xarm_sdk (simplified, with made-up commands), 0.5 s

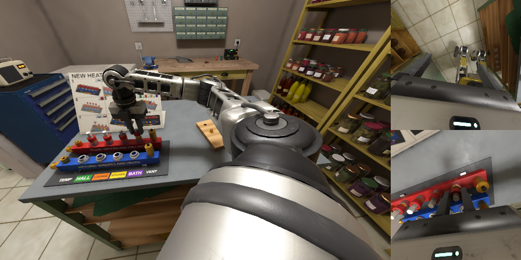R 480 -325 99, 1 0 -100, -88 -47 -1, 26. L 305 265 318, 0 0 -100, 0 -100 0, 110. Base. Head -62 38. Camera 80 -76 426, 37 -69 -62, -88 -47 0
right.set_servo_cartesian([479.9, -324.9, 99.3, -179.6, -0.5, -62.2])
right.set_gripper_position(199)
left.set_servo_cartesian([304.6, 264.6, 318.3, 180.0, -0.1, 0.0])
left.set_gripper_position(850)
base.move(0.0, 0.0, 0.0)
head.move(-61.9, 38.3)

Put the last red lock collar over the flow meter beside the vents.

right.set_servo_cartesian([479.4, -324.1, 76.3, -179.9, -0.2, -62.1])
right.set_gripper_position(138)
left.set_servo_cartesian([305.4, 264.3, 318.2, 180.0, 0.0, 0.0])
